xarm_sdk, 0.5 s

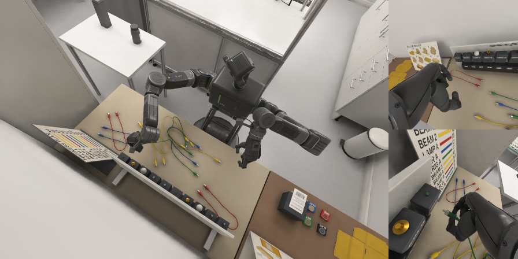R 649 -305 137, 23 10 -97, -2 -99 -10, 2, tips 19 34 107, 19 56 108, 6 45 63, -10 43 55, -22 42 51. L 469 175 325, 16 -23 -96, -82 -57 0, 19, tips 17 -23 106, 17 -70 107, 6 -44 74, -10 -40 66, -21 -39 59. Base. Camera 820 72 1105, -42 -16 -89, -51 85 9
right.set_servo_cartesian([648.7, -304.7, 136.9, -173.8, -13.0, -2.5])
right.set_gripper_position(15)
right.move_thumb(19.2, 33.6, 106.8)
right.move_index(18.5, 55.6, 108.4)
right.move_middle(6.4, 44.8, 62.9)
right.move_ring(-9.8, 43.0, 55.4)
right.move_little(-21.9, 41.8, 50.7)
left.set_servo_cartesian([469.2, 175.0, 325.0, 180.0, -16.0, -55.1])
left.set_gripper_position(166)
left.move_thumb(16.9, -23.3, 106.2)
left.move_index(16.9, -70.4, 107.3)
left.move_middle(6.3, -43.7, 74.0)
left.move_ring(-9.8, -40.0, 65.9)
left.move_little(-21.0, -38.9, 59.5)
base.move(0.0, 0.0, 0.0)

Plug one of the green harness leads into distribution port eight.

right.set_servo_cartesian([661.7, -303.6, 138.6, -174.1, -13.5, -2.4])
right.set_gripper_position(0)
right.move_thumb(21.1, 52.0, 96.3)
right.move_index(23.6, 37.2, 93.5)
right.move_middle(6.4, 44.8, 63.0)
right.move_ring(-10.2, 42.6, 55.8)
right.move_little(-21.6, 41.8, 50.8)
left.set_servo_cartesian([468.2, 175.3, 325.4, 180.0, -16.0, -55.2])
left.move_thumb(16.8, -23.3, 106.2)
left.move_index(16.5, -71.0, 107.3)
left.move_middle(6.3, -43.7, 73.8)
left.move_ring(-9.9, -40.0, 65.9)
left.move_little(-20.7, -38.9, 59.4)
base.move(-0.1, 0.1, 0.0)
